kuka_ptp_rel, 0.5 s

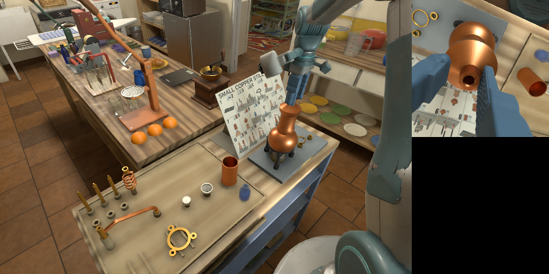R joints 52 31 90 2 60 -50, 394 -451 311, 0 4 -100, 4 100 4, 36. Torso joints 312. Base. Camera 148 234 738, 52 -55 -66, -74 -67 -3

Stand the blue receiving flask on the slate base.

PTP_REL {A1 -1.56, A2 -5.04, A3 0.88, A4 0.13, A5 3.76, A6 6.72}
